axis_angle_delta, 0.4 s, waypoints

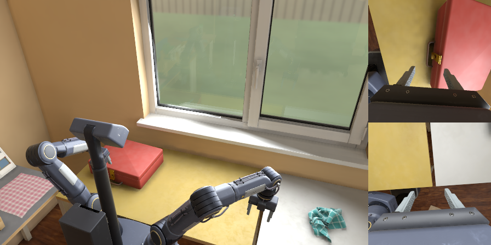R 278 -541 203, 0 10 -99, 1 -99 -10, 77. L 341 317 155, 28 0 -96, 96 -3 28, 74. Base. Camera -674 -630 1245, 78 35 -52, 39 -92 -3

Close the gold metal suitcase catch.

right position: 0.0 0.0 0.1; rotation: 0.51 0.86 0.01 0.1; gripper: 9.9
left position: -0.8 -1.1 4.0; rotation: 0.02 1.00 0.01 8.0; gripper: 10.2
base: 0.0 0.0 0.0
